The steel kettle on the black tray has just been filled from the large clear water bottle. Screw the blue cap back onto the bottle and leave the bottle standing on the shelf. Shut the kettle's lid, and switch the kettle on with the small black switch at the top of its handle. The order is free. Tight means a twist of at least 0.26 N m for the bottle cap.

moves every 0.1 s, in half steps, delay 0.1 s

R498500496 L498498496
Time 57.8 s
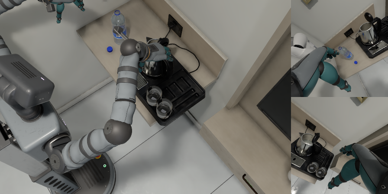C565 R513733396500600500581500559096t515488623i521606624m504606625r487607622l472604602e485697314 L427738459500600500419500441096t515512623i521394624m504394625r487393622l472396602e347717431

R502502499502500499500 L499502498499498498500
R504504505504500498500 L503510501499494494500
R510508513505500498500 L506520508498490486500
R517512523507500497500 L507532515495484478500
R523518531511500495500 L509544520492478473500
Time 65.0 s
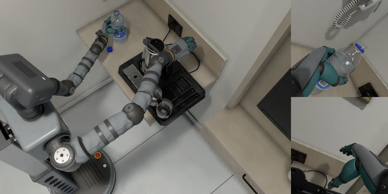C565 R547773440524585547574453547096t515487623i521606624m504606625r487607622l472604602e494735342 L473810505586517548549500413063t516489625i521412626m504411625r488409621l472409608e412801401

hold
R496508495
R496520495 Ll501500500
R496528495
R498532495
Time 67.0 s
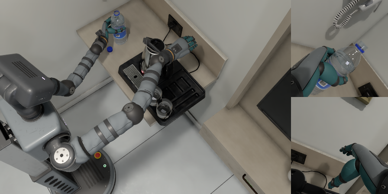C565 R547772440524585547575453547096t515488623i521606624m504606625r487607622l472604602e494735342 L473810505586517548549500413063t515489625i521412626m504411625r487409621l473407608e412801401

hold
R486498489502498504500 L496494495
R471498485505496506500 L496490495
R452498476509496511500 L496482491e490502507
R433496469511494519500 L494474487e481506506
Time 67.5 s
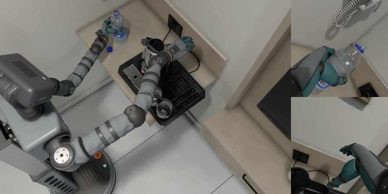C565 R543772439520584550575454547096t515488623i521606624m504606625r487607622l472604602e495734339 L473809505586518548549500413063t514489624i521412626m504411625r487409621l473407608e412801401

R419494462513492523500 L492466477502504499500t504471495e473512503
R408496458515490524500 L491464465502508499500e464516499
R406496457516490526500 L488468450500512500500e449518495
R407498461517490527500 L484474441502514499500e438518493
R411502468517490527500 L483482433502518499500t506471495l499499500e429518493
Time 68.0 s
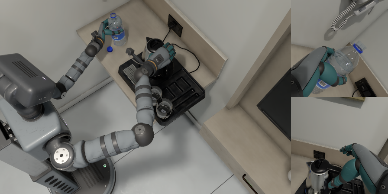C565 R519770430498578562581464547096t515488623i521606624m504606625r487607622l472604602e502733322 L470803496589518542543500410062t513489624i521413626m504411626r487408621l473407608e401806400

R419510475515490528500 L482490427500524500500
R431520489518488529500 L481492425502526499500
R442530502518488529500 L481496425502524499500l500501501
R450538512518488529500 L485502432503522501500
R455540516520488528500 L487506442502518499500
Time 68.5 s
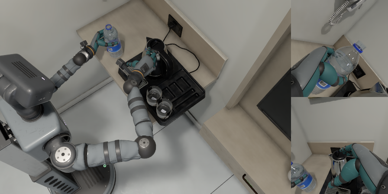C565 R498774428472563573583478551096t515488623i521606624m504606625r487607622l472604602e504743315 L466803475596518523523500403062t514489624i521412626m504411626r487408621l472407608e379810396

R458544519520490528500 L489510457502512499500r501505500l500502501
R456544520518490529500e479596512 L492512468502508499500
R458544519518490529500e468602512 L494514481
R461546520519490527500e460598514 L497514488500502500500
R466550522518490525500e454588519 L497512493
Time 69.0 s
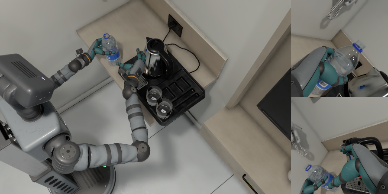C565 R486786435450538578582492557096t515488623i521606624m504606625r487607622l472604602e500767317 L464808466597517515515500401062t515489624i521413626m504411626r487409621l472408608e370809392

R471554524515492524500e452574524 L498506496
R478554523513494518500e455556527 L499504498
R485552520508496514500e462538528 L498506496
R491538515506498508500 L498504496
R494522507504500505500
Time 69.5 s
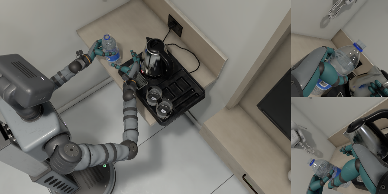C565 R479799442439519577579499562096t515488623i521606624m504606625r487607622l472604602e488785323 L464809466598517514514501401062t516489625i521412626m504411626r488409621l472408608e370809391

R498510501
R499502498
Lt501471495i499516499r501505500l499500500
hold
hold
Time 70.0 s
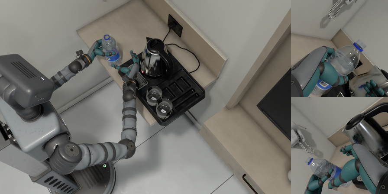C565 R479802443439517577579500562096t515488623i521606624m504606625r487607622l472604602e486787325 L464809466598517514514501401062t517489625i522413625m504411626r488409621l472408608e370809391

hold
R502496499
hold
Lt500471495l501500500
R499498498
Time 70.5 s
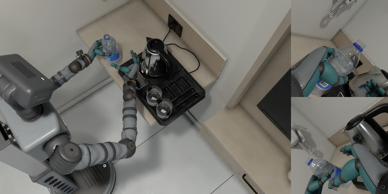C565 R479801443439517577579500562096t515488623i521606624m504606625r487607622l472604602e486787325 L464809466597517514514501401062t517489625i522413625m504411626r488409621l472408608e370809392

hold
hold
L501502497498500505500i499515500l499499500
L508504499497500508500t499478497i499511500m500505499r500504500
L511504500498498510500t500493500i500504500m500502500r500501500l500499500
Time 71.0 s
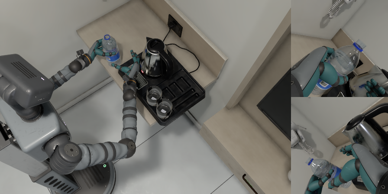C565 R479801443439517577579500562096t515488623i521606624m504606625r487607622l472604602e486787325 L464810466597520514514501401062t516489625i521413625m504411626r488409621l473408608e370809392

L510502498498498510500t500501500i500499500m500499500r500499500
L505502498t500501500i500499500m500499500r500498500
L499500498499500503500t500501500i500499500m500498500r500498500l500498499
Lt500501500i500498500m500497500r500498500l500497499
Lt499505500i500495500m500494500r500495500l500495498
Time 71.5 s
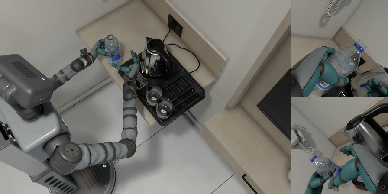C565 R479801443439517577579500562096t515488623i521606624m504606625r487607622l472604602e486787325 L467810466596525514515500401068t517493625i522410625m505409626r488407621l473407608e372809394

Lt499513499i499489500m500489500r500492500l499492496
L499498498t498517499i499486499m499488500r500491501l499492496
Lt499511500i499492500m499493500
Li499500500m500499499l500497499
Lt500499501i500503501m500502500r499501500l500501500
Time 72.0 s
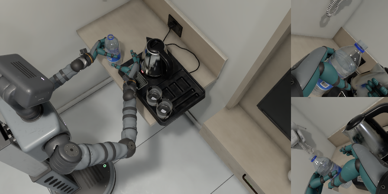C565 R479801443439517577579500562096t515488623i521606624m504606625r487607622l472604602e486787325 L466810466596525514515500401096t515510624i521396625m504396626r488396622l472397603e372809394

Lm500502500r499502500l500502501
Lt500499500m500501500
L498498496t500503499i500497499m500497500r500497500l500499500
L491496495t500504499i500496499m500495500r500495500l500497499
L478494495t500504499
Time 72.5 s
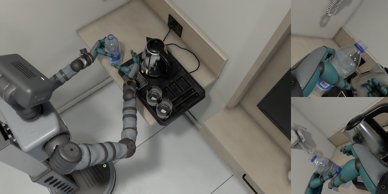C565 R479801443439517577579500562096t515488623i521606624m504606625r487607622l472604602e486787325 L466810466596525514515500401095t515508624i521397625m504398625r487397622l472398604e372809394

L459492492l500498499
L442488489
L430486486
L425486486
L441488487
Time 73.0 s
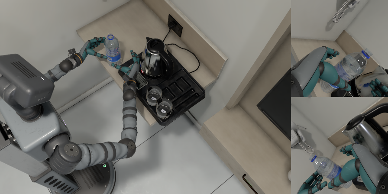C565 R479801443439517577579500562096t515488623i521606624m504606625r487607622l472604602e486787325 L451808464596525514515500401096t515512623i521395625m504394626r487393622l472396602e359806392

L463490491
L482496495
L495498498
hold
hold
hold
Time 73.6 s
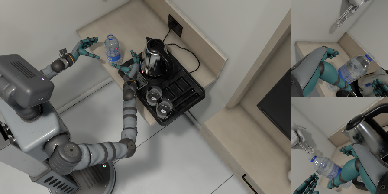C565 R479801443439517577579500562096t515488623i521606624m504606625r487607622l472604602e486786325 L444806463596525514515500401096t515512623i521395625m504394626r487393622l472395602e350802389

Lr500502500
Li501499500m501500500r500521501l501508504
Li502499500r501553486l503537506
Li503499500m502500500r503563457l507561487
Lr503544446l506556458
Lr502516459l506528452
Ll502504470
